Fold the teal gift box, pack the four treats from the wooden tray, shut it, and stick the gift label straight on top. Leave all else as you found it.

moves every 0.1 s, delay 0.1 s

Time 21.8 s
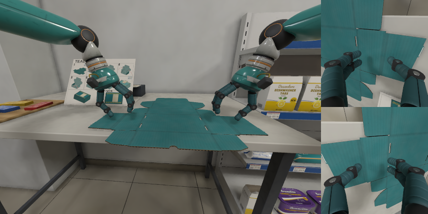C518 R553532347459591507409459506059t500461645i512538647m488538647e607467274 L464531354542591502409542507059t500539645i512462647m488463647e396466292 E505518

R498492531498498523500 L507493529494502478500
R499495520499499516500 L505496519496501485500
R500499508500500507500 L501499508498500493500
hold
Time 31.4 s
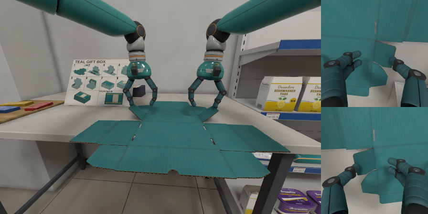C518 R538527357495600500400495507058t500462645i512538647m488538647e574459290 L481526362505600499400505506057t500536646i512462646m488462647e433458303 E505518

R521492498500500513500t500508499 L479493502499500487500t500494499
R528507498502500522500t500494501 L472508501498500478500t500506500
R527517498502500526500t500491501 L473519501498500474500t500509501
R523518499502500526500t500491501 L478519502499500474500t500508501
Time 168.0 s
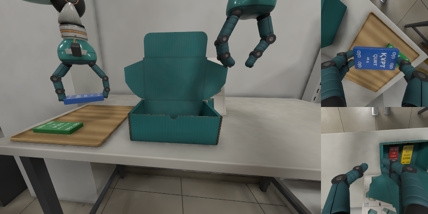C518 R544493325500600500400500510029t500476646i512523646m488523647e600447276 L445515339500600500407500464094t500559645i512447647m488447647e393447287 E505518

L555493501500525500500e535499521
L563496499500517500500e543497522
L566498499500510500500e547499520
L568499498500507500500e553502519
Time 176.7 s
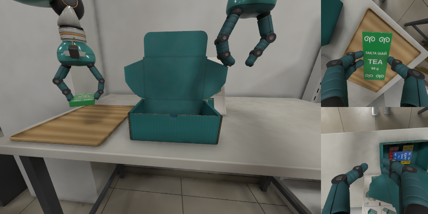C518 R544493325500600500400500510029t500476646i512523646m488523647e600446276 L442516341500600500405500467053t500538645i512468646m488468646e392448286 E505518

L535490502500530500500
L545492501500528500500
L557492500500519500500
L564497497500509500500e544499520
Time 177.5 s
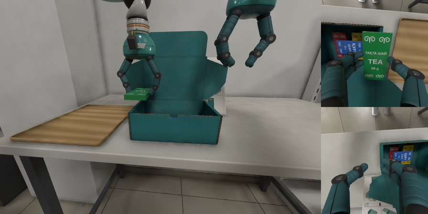C518 R544493325500600500400500510029t500476646i512523646m488523647e600446276 L491512339500600500400500509053t500538645i512468646m488468646e427448301 E505518

L552520497e546512505
L537537500e536520504
L519542502e521523503
L505537503e507520502
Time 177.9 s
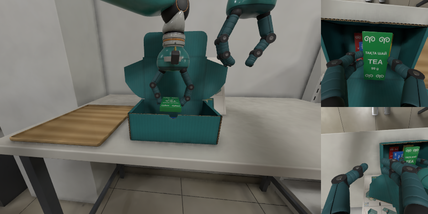C518 R544493325500600500400500510029t500476646i512523646m488523647e600446276 L509525339499600499400499509053t500538645i512468646m488468646e444455303 E505518

L500525502
L500517500
L500507500
hold
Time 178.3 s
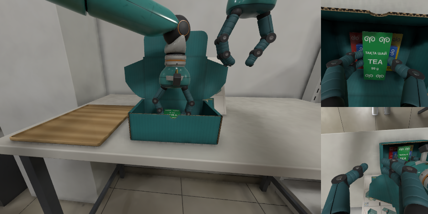C518 R544493325500600500400500510029t500476646i512523646m488523647e600446276 L509533339500600500400500509053t500538645i512468646m488468646e445460303 E505518

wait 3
Lt500493499i500506499m500506499
Lt500501500i500501500m500501500
L500499500t500502500i500498500m500498500
L500496500t500502500i500497500m500497500
L499483499t500503500i500496500m500496500
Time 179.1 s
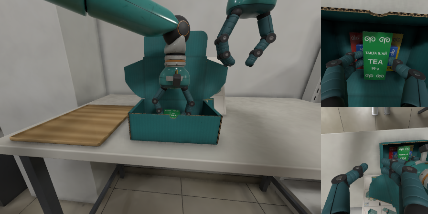C518 R544493325500600500400500510029t500476646i512523646m488523647e600446276 L509532339500600500400500509057t500541645i512466646m488466646e444460303 E505518

L500469498t500504500i500493500m500493500
L500460497t500501500
L500460497e499477497
L500475499
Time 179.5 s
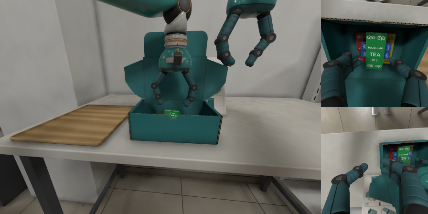C518 R544493325500600500400500510029t500476646i512523646m488523647e600446276 L509517338500600500400500508065t500543645i512460646m488460646e443451302 E505518

L500491500
hold
L500500500
R500499501500498500500t500501500m500499500 L496498499500502500500t500496500i500504500m500504500
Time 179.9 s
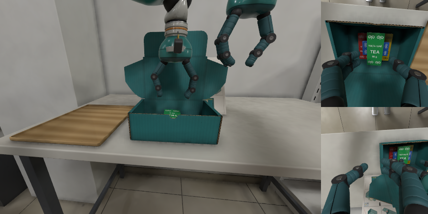C518 R544493325500600500400500510029t500476646i512523646m488523647e600446276 L509515338500600500400500509065t500542645i512460646m488460646e443450302 E505518

R502496506500489500500i500499500 L477486498500508500500t500488500i500512500m500512500
R505493511501480500500 L457472498500514500500t500488500
R505491513501476500500 L447465497500517500500t500488500i500512500m500512500e450480491
R505491513500475500500 L446467496499518500500t500498500i500501500m500501500e453481488
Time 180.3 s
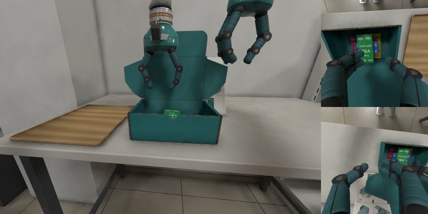C518 R546490329500600500401500484028t500477645i512522646m488522647e599447277 L493504337500600501404500527042t500530645i512471646m488471646e427444300 E505518

R506491514500474500500 L449467498499519500500t500495499i500503500m500503500
R506493516501472500500 L452468501499521501500t500497500i500503500m500503500
R504494517501472500500e490496505 L465475508500525501500t500495500i500504500m500504500
R503496518501473499500 L479484515500528500500t500496500i500504500m500504500
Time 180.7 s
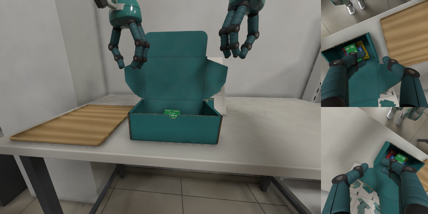C518 R548487336499600500416499446027t500477645i512522646m488522647e595446279 L473491338500600500418500557034t500526645i512474646m488474646e412439295 E505518

R501498519501473499500 L491490520499529501500t500499500i500501500m500501500
R501500519500474500500 L498495523499529501500t500494498i500505499m500505499
R501499519501475500500 L500495524500530501500t500499500i500501500m500501500
R500499519501475500500 L500494523501530500500t500494499i500504499m500504499
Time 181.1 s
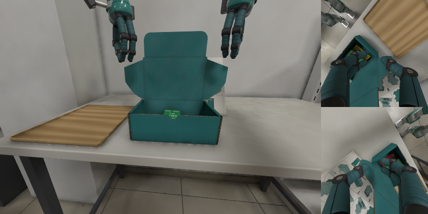C518 R548486344500600500443500418027t500477645i512522646m488522647e589447283 L471488347500600499450501587027t500522644i512478646m488478646e417441297 E505518

R500499519501474500500 L500494523501530500500t500500501i500500501m500500501e519500505
R500499519501474500500 L500495523500530501500t500495499i500504499m500504499e522500504
R501499519501475499500 L500495523500530501500t500503501i500499501m500499501e525501505
R501499517501477499500 L500495521501528500500e523501505
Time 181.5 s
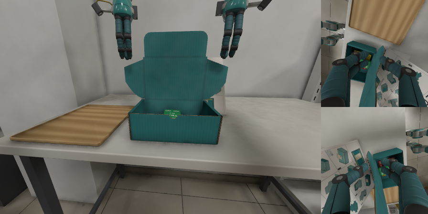C518 R549485352500600500478500402027t500477645i512522646m488522647e580446287 L471485358500600499493501600022t500519644i512480646m488480646e426442299 E505518

R500500510501485500500 L500497513501518500500
hold
R500500500
R500500500 L500500500
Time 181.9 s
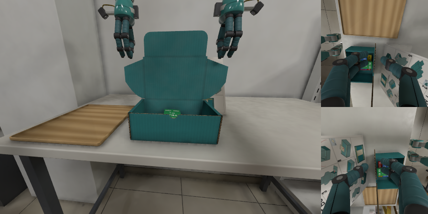C518 R548485355500600500491500400027t500477645i512522646m488522647e577446288 L471484361500600500509500600027t500523645i512478647m488478647e430442300 E505518

R500502500t500504500i500496500m500496500 L500502501500500500500t500496500i500504500m500504500
R500512499t500505500m500495500 L500512500t500495500i500505500m500505500
R501522497t500505500i500496500m500495500 L500522499i500505500m500505500
R502525496t500505500i500496500m500495500 L499525499t500495500i500505500m500505500
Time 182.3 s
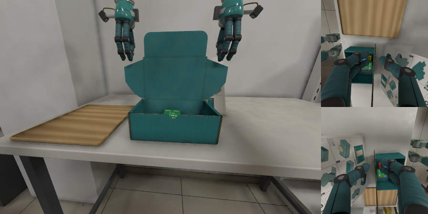C518 R549490354500600500491500400019t500481645i512518646m488518647e580449287 L471489361500600500509500600019t500519645i512482647m488482647e429444300 E505518

R501521496t500505500i500496500m500495500e511508498 L499522499500501500500t500495500i500505500m500505500
R500512497t500505500i500496500m500495500 L499513498t500495500i500505500m500505500
R500504499t500505500i500496500m500495500 L500504499t500495500i500505500m500505500
Rt500505500i500496500m500495500 Lt500495500i500505500m500505500
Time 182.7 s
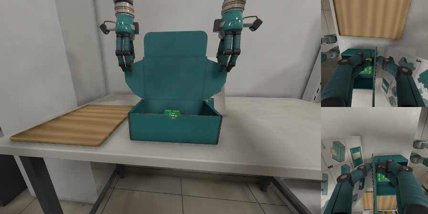C518 R549496353500600501491501400009t500487646i512514646m488513647e583452287 L470496360500600500510500600008t500513645i512487647m488487647e426447301 E505518

Rt500501500i500496500m500495500 Lt500495500i500506500m500506500
Rt500499500i500496500m500495500 Lt500495500i500506500m500506500
R500500500499501500500t500498500i500495500m500495500 L500500499500499500500t500495500i500506500m500506500
R499500497499506500500i500495500m500495500 L500500497500494500500t500489495i500509496m500509496
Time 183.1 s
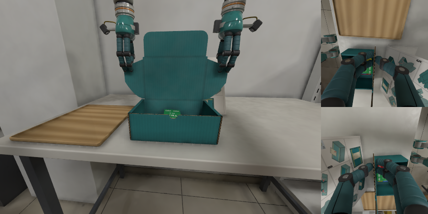C518 R549497353500600500490500400003t500488646i512509646m488507647e582452287 L471496360500600500509500600000t500509646i512492648m488492648e426447301 E505518

R499499494500513500500i500495500 L500500495500487500500t500477486i500518490m500517490
R498499491500520500500t500507497i500497498m500495497 L501500491500480500500t500468477i500525484m500525484
R496500489500526500500t500520490i500488493m500486492 L502499488500474500500t500470478i500523485e491494497
R495500488500528500500t500531482i500481489m500478487 L503499487500471499500t500469479i500525486m500527485e490492496
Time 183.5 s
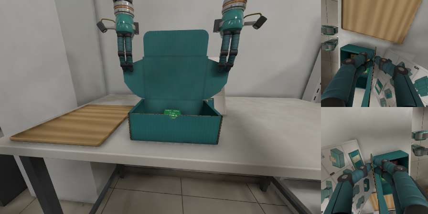C518 R548497349500600500463500407000t500489645i512504645m488505647e586452285 L471496357500600500480500598000t500507645i512494646m488493646e423446300 E505518

R493500488499528500500t500531480i500480488m500474484 L505499488501471499500i500524486
R491500489499529501500i500481489 L507500489500472500500
R490499491500529501500 L508499489500471500500
R489499492500528500500m500475485e500496499 L509499490500471500500
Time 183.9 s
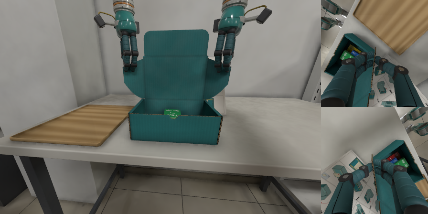C518 R545497345500600500427500432000t500490644i512503644m488505646e589452284 L473496352500600500441500581000t500507645i512494646m488493646e420445299 E505518

R488499492499529500500e498495500 L510499491500471500500
R488499494499529500500e497496500 L511499492500472500500
R488500495499529500500 L512501492500472500500
R487499496500528500500 L512499494500472500500
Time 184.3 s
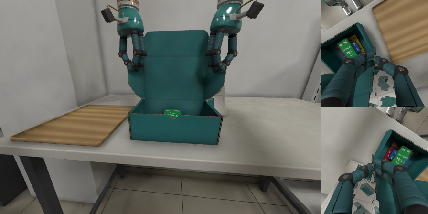C518 R540497342500600500405500469000t500490644i512503644m488505646e587450284 L477496348500600500412500548000t500507645i512494646m488493646e421443298 E505518

R487500497500528501500 L512500495500471500500
R487499499500528501500 L512500497500471500500e508493499
R487500499501528500500 L512500497501473500500e507493499
R490503494506520499500 L508503493507480499500
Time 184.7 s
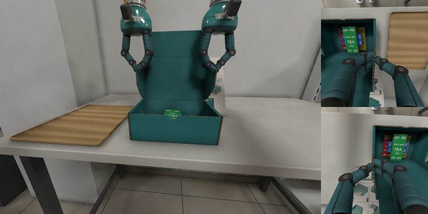C518 R535497341500600501401500511000t500490644i512503644m488504646e585450286 L483496346500600500400500508000t500507645i512494646m488493646e424441299 E505518

R494506487512511499500 L504507487512489498500
R497508482516505499500 L500508482516495498500
R498512480519502499500e527498485 L499512480519499498500
R498514481519500498500 L499514480520500498500
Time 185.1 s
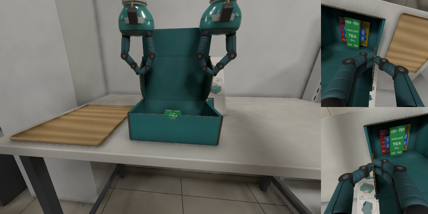C518 R533501335503597524402497521000t500490644i512503644m488505646e595450281 L483500340502597524400503497000t500507645i512494646m488493646e414439295 E505518

R498516481519500498500 L499515481519500498500
R498518482519500498500 L499517483519500498500
R499519484519500498500 L499518484520500498500
R499520485519500498500 L499519485519500499500
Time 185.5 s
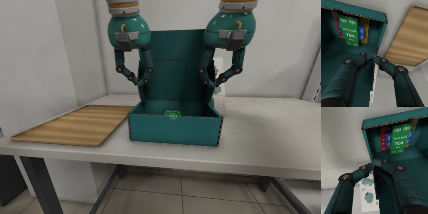C518 R532508328505586551402494520000t500490644i512503644m488505646e601453277 L482507333505586552400506499000t500507645i512494646m488493646e407440293 E505518

R499521487519500498500 L499519487519500499500
R499521489518500498500 L500519489519500499500
R500519491516500498500 L501517491517500499500e510516509
R500514494512499498500 L500512495512501499500
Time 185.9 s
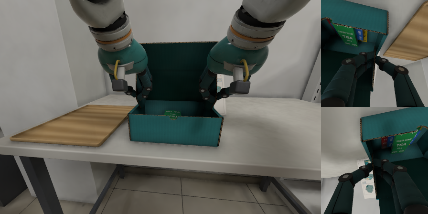C518 R532516324507568573402492517000t500490644i512503644m488505646e602461278 L482515329506568573400508501000t500507645i512494646m488493646e409447296 E505518

R501509497508499498500 L500507497508501500500
R501508498505499498500 L499506498506501502500
R501507498504499498500 L499505498505501502500
R501505499502499498500 L499503499503501501500
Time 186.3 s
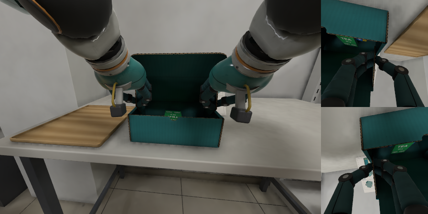C518 R532519323507561579401492514000t500490644i512503644m488504646e601465278 L482518328507561579400507504000t500507645i512494646m488493646e411451297 E505518

R501503500501499498500 L500501500502501501500
R501502500501499498500 L500500500502501502500
R501503500500500498500
R501503500500500498500 L500500500501501501500
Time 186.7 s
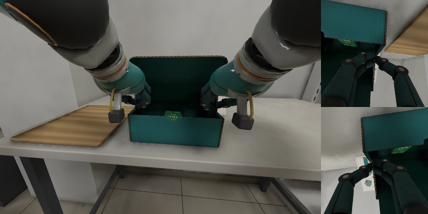C518 R532519323507559580401494513000t500490644i512503644m488504646e601466278 L481519328507559580400505505000t500507645i512494646m488493646e411452297 E505518

R501502500500499498500 L500500500501501501500
hold
L500500500
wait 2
R500500500t500516492i500489495m500487494 L500499499499499500500t500483491i500512494m500514493
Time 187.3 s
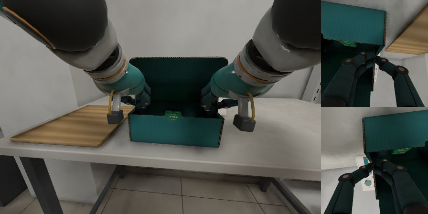C518 R532520323507559581401495512000t500490644i512503644m488504646e601466278 L481519328508559581400504506000t500507645i512494646m488493646e411452297 E505518

R500499500499501500500t500499500i500499500m500499500 L501497499499499499500t500501500i500501500m500501500
R499499500499502501500t500499500i500501500m500501500 L501496499499499498500t500501500i500499500m500499500
R499498498498502502500t500498500i500503500m500503500 L501496498499499498500t500502500i500497500m500497500
R498490492495502502500t500498499i500504500m500504499 L501489492496498499500t500502499i500496500m500496500
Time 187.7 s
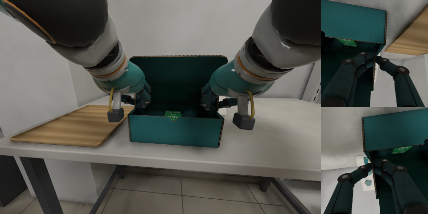C518 R532519322507559580401494514001t500487645i512504645m488506646e601466278 L481518327508560580400507505001t500510646i512493646m488492647e411451297 E505518

R498482486491501502500t500493500i500511501m500512500e501480499 L500482485491498500500t500507499i500492500m500492500
R500484481483498499500t500482500i500519502m500519501 L496485480483502503500t500510499i500490500m500490500e488475489
R506490479477494497500t500474500i500526502m500526501 L490491479477506507500t500509500e481472484
R524488482479494498500t500473500i500530501m500528500 L473489487480506507500t500504500
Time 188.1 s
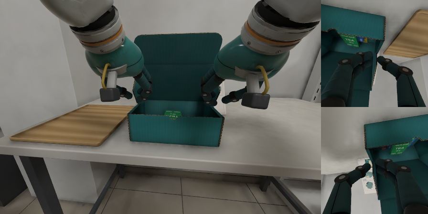C518 R532513315506574567401496513025t500475645i512517646m488519647e604455276 L480512320507574567400504505016t500518645i512485646m488484647e406441293 E505518

R543486488483497499500t500473500i500530500m500529499 L456486496484503505500
R553482497487499500500t500477500i500528500m500526499 L448479503487501502500
R554480508490499500500t500486500 L451472508489500501500
R544480527490500500500t500494500m500509500 L471460514488500502500
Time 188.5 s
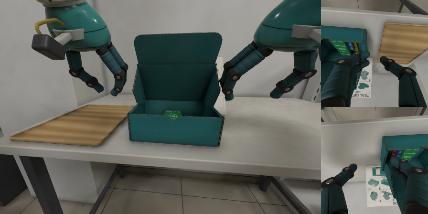C518 R551507311504587548400500509091t500444646i512552647m488552647e621447256 L462504319505587548400500509022t500521645i512482646m488481647e385436276 E505518

R531482545489500501500 L494448519487500502500e505480494
R523483556489500501500 L508443521486500502500e521477507
R518486557489500501500 L515444520486500502500e531479515
R508494553489502501500 L528456518488500501500e542483523
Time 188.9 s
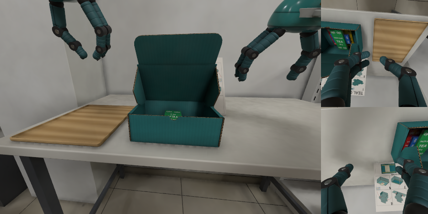C518 R564499330503594533400500509099t500441646i512558647m488558647e616447262 L459482326503595530400500509022t500521645i512482646m488481647e392427277 E505518

R499501551489503501500 L542469517491500501500e551485526
R489512543489504501500 L552486516494500501500
R481519536490505501500 L558498514496500501500
R478520533491505501500 L559504512497500501500
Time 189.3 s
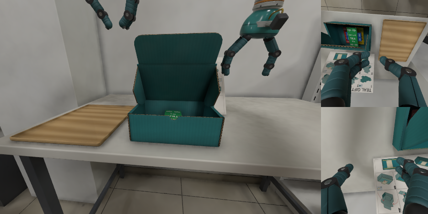C518 R562501350501599515401499514100t500441646i512558647m488558647e598451279 L479471332502599517400500510022t500521645i512482646m488481647e416423288 E505518

R479518529492505501500 L555505511498499500500e555503515
R485512517496503500500 L536504507e536501507
R493505506 L514501502500500499500e514498501
R498501501 L502500499e502499500
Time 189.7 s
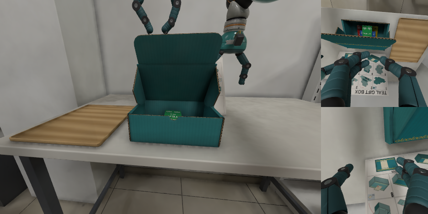C518 R554508359500600505402499519100t500441646i512558647m488558647e583455287 L498472336501599514400500509022t500521645i512482646m488481647e432424292 E505518

Le498500500
hold
hold
hold
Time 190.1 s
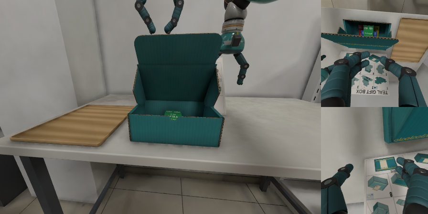C518 R553508360500600506402499519100t500441646i512558647m488558647e583455287 L498472336502599514400500509022t500521645i512482646m488481647e432424292 E505518

hold
L509513495
L517526489500501500500
L514533480
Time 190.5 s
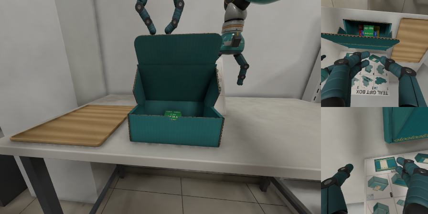C518 R554508360501600506402499519100t500441646i512558647m488558647e583455287 L501477334502599514400500510022t500521645i512482646m488481647e433426294 E505518

R499500500 L506532472
R491501500 L500535466499500500500e490504501
R481503500499501500500 L497537466498500500500i500499501e491504501
R468507502 L497537470497501500500i500498501
